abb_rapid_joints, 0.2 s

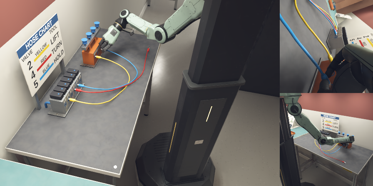R joints -31 30 60 56 -92 -135, 481 456 57, 12 57 -81, -91 39 14, 2, tips 26 40 129, 25 68 130, 8 54 76, -14 51 67. Torso joints 745. Base. Camera -889 510 976, 71 -16 -69, -18 -98 5
MoveAbsJ [-30.6,29.8,59.8,55.6,-92.1,-134.7], vmax, fine, tool0;
g_MoveTo 1.9;
Set_thumb [26.4,40.2,128.7];
Set_index [24.6,68.3,130.4];
Set_middle [8.4,54.0,75.6];
Set_ring [-14.2,51.4,67.3];
Set_torso [744.5];
Set_base [0.0,0.0,0.0];

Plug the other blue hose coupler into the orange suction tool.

MoveAbsJ [-31.6,32.5,55.1,55.6,-89.9,-136.2], vmax, fine, tool0;
g_MoveTo 0.0;
Set_thumb [26.7,65.1,114.6];
Set_index [29.2,46.8,116.1];
Set_middle [8.4,54.0,75.7];
Set_ring [-14.2,51.3,67.4];
Set_base [0.2,0.0,0.0];
